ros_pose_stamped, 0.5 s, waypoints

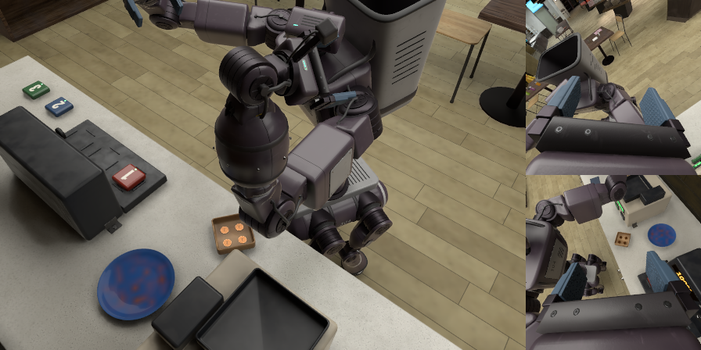R 550 -88 1402, -16 80 -57, 98 20 1, 94. L 350 370 1478, -96 -10 -26, 7 82 -57, 94. Camera 699 842 1879, -27 -59 -76, -91 41 1
right_pose: {position: {x: 0.5504, y: -0.0878, z: 1.4016}, orientation: {x: -0.560, y: -0.688, z: -0.296, w: 0.355}}
right_gripper: {position: 0.0940}
left_pose: {position: {x: 0.3496, y: 0.3702, z: 1.4785}, orientation: {x: -0.209, y: -0.766, z: 0.221, w: 0.566}}
left_gripper: {position: 0.0940}

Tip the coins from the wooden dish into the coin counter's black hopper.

right_pose: {position: {x: 0.5507, y: -0.0882, z: 1.4013}, orientation: {x: -0.560, y: -0.688, z: -0.296, w: 0.355}}
left_pose: {position: {x: 0.3809, y: 0.3153, z: 1.4657}, orientation: {x: 0.109, y: -0.792, z: 0.216, w: 0.561}}
